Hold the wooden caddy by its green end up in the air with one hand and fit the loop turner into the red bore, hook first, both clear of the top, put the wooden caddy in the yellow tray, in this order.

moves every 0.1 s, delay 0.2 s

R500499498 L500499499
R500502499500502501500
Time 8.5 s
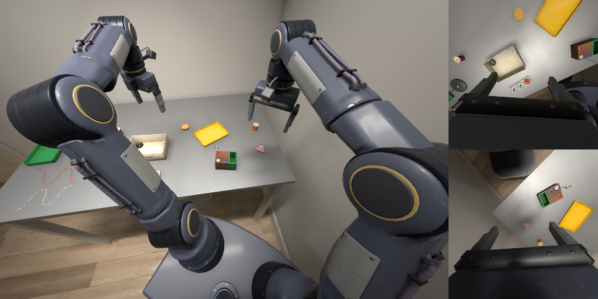C552 R535585343500600500412500547110e552541268 L429589374500600500588500452110e440537297

R498507499499504503500 L501499498
R497513499497507505500
R494519500496511507500
R492524501496513508500
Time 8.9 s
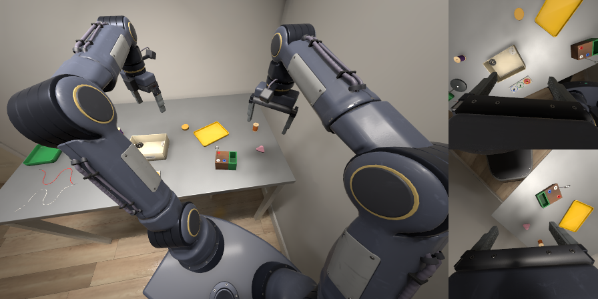C552 R534588343497600498414498551110e552541268 L429589374500600500588500453110e440537297

R492525501495514509500 L500499499500500500460
R492526501495515509500 L506500497501499500460
R492526501495515509500 L516501494502497499460
R492525501495515509500 L526501491503495497460
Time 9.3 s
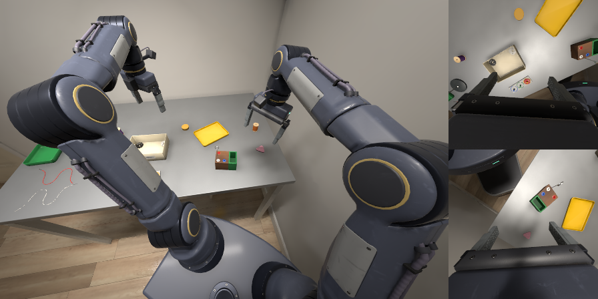C552 R531599344484598493427493568110e554543270 L429589374500600500588500453110e440537297

R492525502495515510500 L535502489503493497460
R492526502496515510500 L540503488504492496464
R492526502496515509500 L542504487504492496500
R492524502495515509500 L541504487504492496500
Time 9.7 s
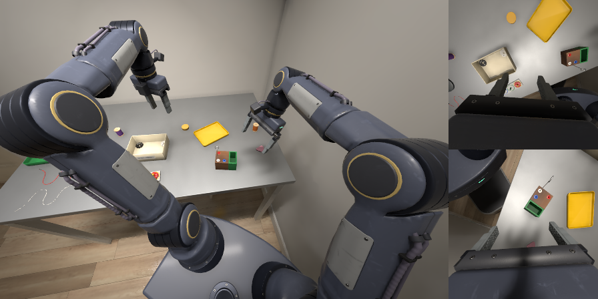C552 R527610346468594491446490584110e557545273 L442591370504600504592498461054e439536291

R492525503495514509500 L542503487504492496500
R492525503496514509500 L541503487504492496500
R492525502495515510500 L541503487504492496500
R493524503495515510500 L541503488504492496500
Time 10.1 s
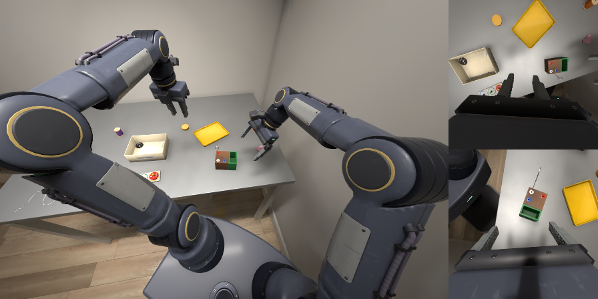C552 R523622347454588493468490594110e559547276 L460593365508599511596495472040e438535283

R492525503495515509500 L542504488505492496500
R492524503496515509500 L542504487504492496500
R493523503496514508500 L540503487504492495500
R495518503496511507500 L535503489504493496500
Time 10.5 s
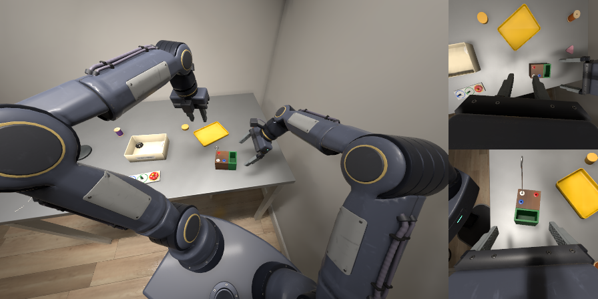C552 R519633349441580499491495599110e562550280 L478595360512597519598491484040e436535278

R497512501498507505500 L526502491503495497500
R498507500499504503500 L517500494
R500501499500502501500 L506499497
hold
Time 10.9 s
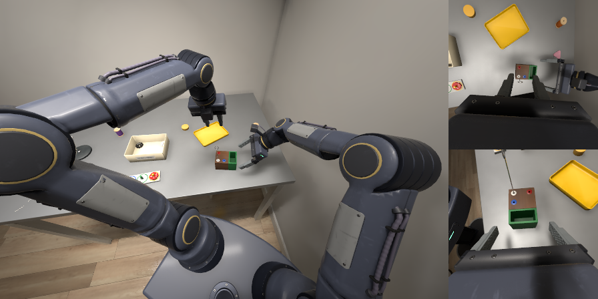C552 R517641350433575504506500600110e565553283 L491596356515596525599487493040e436535278

R500499499
hold
hold
hold
hold
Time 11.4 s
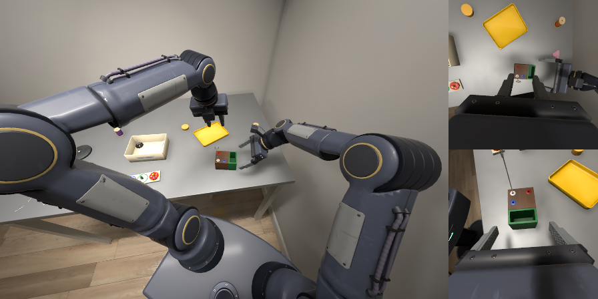C552 R517641351433574505507500600110e566553283 L492596356515596525599486492040e436535279

hold
R501498498 L500499498
hold
R500499498 L501499498
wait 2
R496504499
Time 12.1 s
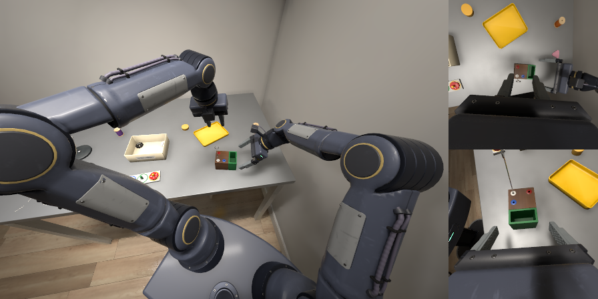C552 R517641350433574505507500600110e566553283 L492596356515596525599486492040e436535279

R492509500
R488513500
R485516500500500500476
R484516499
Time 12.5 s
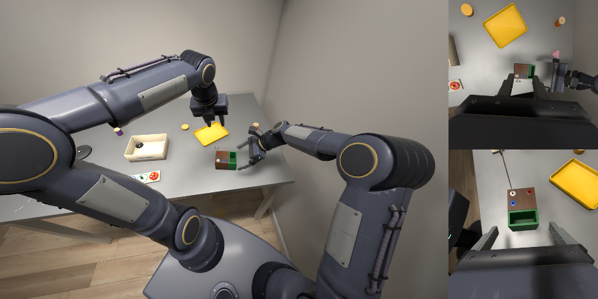C552 R515644351433574505507500600110e565554284 L492596356515596525599486492040e436535279

R486514499
R488512499
R492509499
R496504500
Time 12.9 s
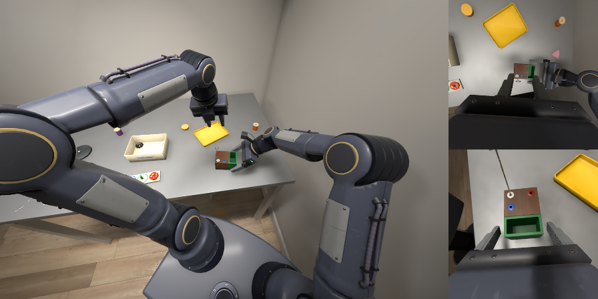C552 R508651351433574505507500600093e562558288 L492596356515596525599486492040e436535279

hold
hold
R500499498500499500460
R500499498500499500460
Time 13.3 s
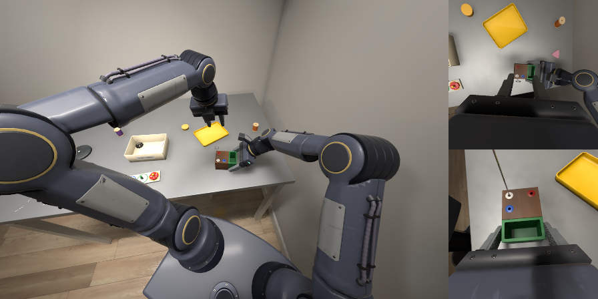C552 R506653351433574505507500600086e561559289 L492596356515596525599486492040e436535279

R501500499500500500460
hold
hold
R500499499500500500460
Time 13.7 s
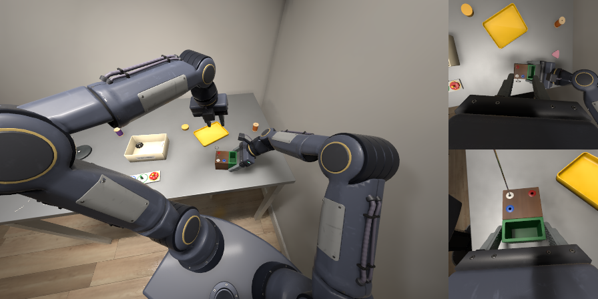C552 R506653351433574504507500600078e561559290 L492596356515596525599486492040e436535279

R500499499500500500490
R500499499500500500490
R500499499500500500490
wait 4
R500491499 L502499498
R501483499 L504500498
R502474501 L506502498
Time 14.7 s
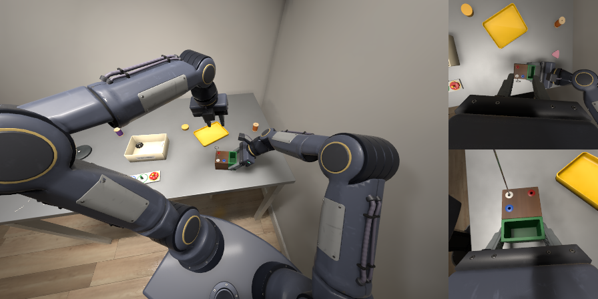C552 R506653351433574505507500600070e561559290 L492596356515596525599486492040e436535279

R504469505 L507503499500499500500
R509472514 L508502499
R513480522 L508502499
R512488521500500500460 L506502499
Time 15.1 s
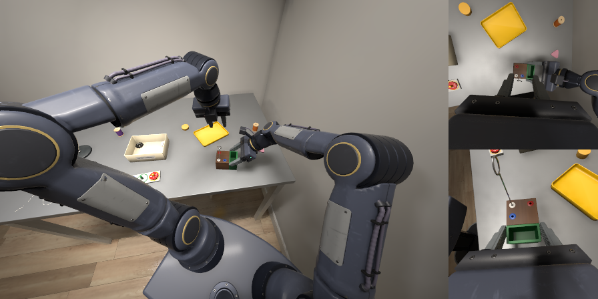C552 R507643352433574505507500600071e561555286 L494597355515596525599486493040e436535280

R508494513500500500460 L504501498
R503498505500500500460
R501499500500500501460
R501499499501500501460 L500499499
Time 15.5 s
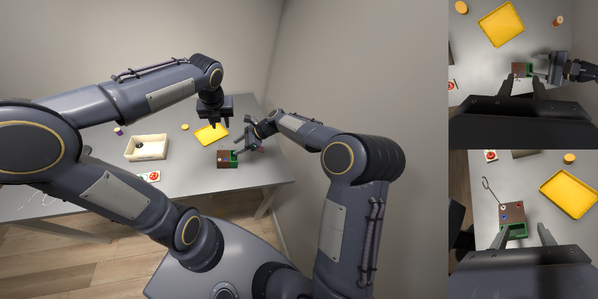C552 R512637360434575504507500600054e561558288 L497598355515596525599486493040e437535282

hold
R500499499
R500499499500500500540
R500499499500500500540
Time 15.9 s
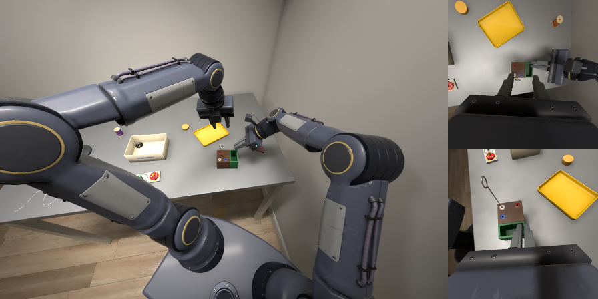C552 R512637361433574504507500600000e561558289 L497598355515596525599486493040e437535282

R501499499500500500540
R501499499500500500540
R501499499500500500540
R500500498500500500540
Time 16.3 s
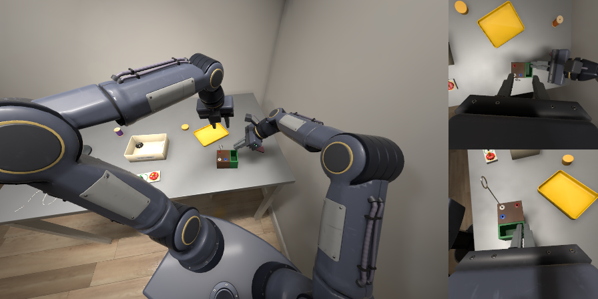C552 R512637361433574504507500600010e561558289 L497598355515596525599486493040e437535282

R500500498500500500540
R500499499501500500540
R500499499501500500540
R500499499500500500535
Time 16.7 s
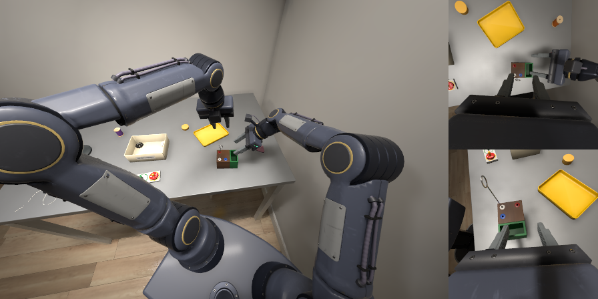C552 R512637361433574504507500600068e561558289 L497598355515596525599486493040e437535282

hold
hold
R501500497
R504505492500499500500
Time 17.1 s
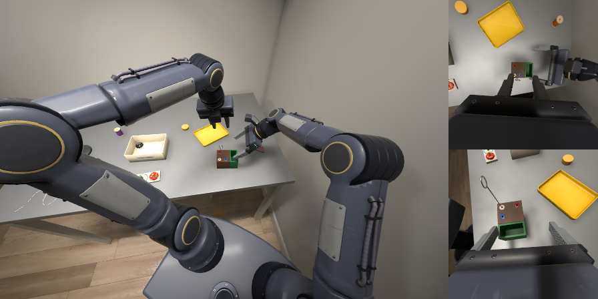C552 R512637361433574504507500600110e561558289 L497598355515596525599486493040e437535282

R506511487500497500500
R505518483500496500500
R502522482500496500476
R495522487
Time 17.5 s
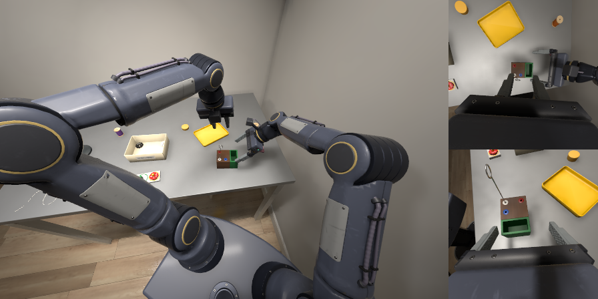C552 R514641357433574502504500600110e562558288 L497598355515596525599486493040e437535282

R489519495
R486515498
R488512499
R494507499
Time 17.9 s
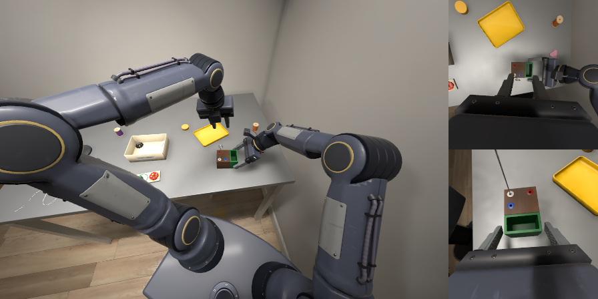C552 R511650353433574501501500600086e563560290 L497598355515596525599486493040e437535282

hold
hold
R500498499500500500460
R500499499500500500460
R500499499500500500460
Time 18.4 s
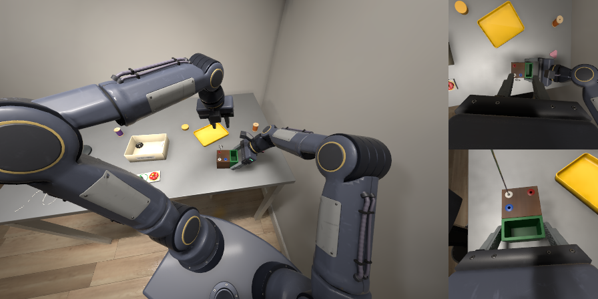C552 R508653353433574501501500600086e561562292 L497598355515596525599486493040e437535282

hold
R500499499501500500460
R500499498501500500490
R501499499500500500490
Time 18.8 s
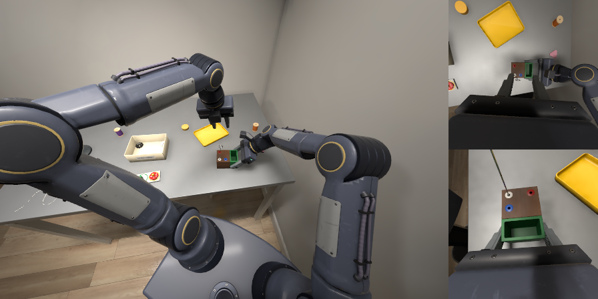C552 R508653353433574500501500600070e561562292 L497598355515596525599486493040e437535282

R501499499500500500490
hold
R500499499
hold
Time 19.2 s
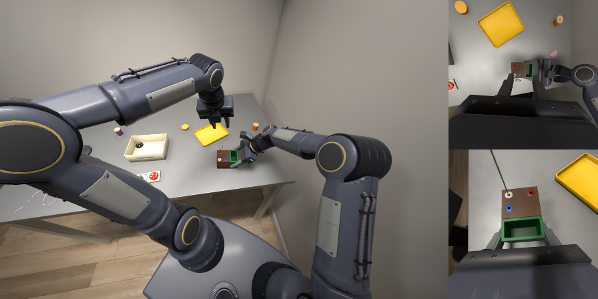C552 R508653353433574501501500600070e561562292 L497598355515596525599486493040e437535282

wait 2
R500493499 L501499498500501500500
R500485499
R501475500 L500499499500502500500
R503471502
R506471510500503500500 L500500499501502500500
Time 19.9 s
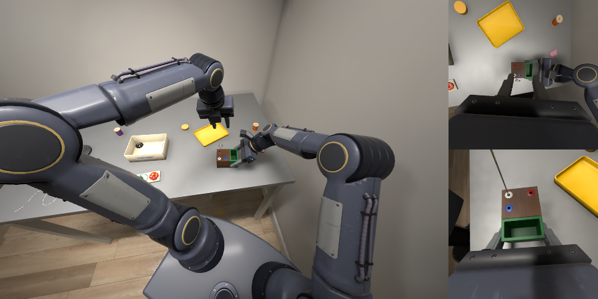C552 R508650353433574501501500600070e561560290 L497598355515596524599486493040e437535282

R509477517500505500500 L501500499501503500500
R509485516500504501500
R507492511500503501500 L501499499500501500500
R504495506 L500499498
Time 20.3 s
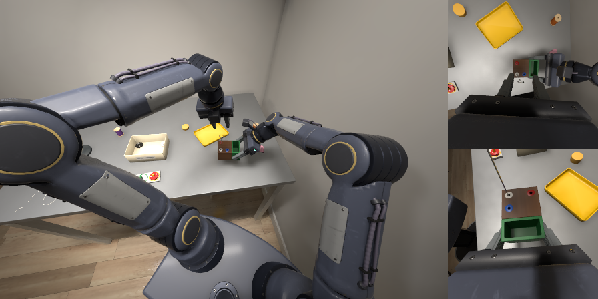C552 R510639358434575503505500600070e561557288 L497598355516596524598486489040e437535282

hold
hold
hold
hold
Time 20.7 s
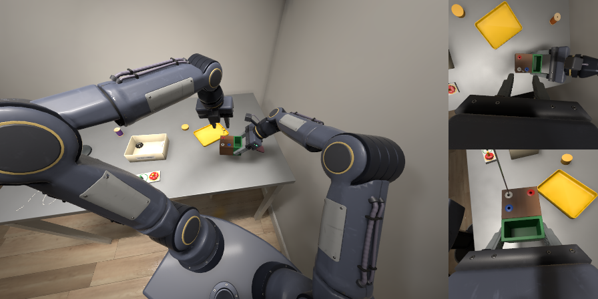C552 R512637361433574505507500600070e561558288 L497598355516596524598486488040e437535281

L503504501500501500500
L504510504500502500500
R501499499 L504513505500502500500
L504514504500502499497
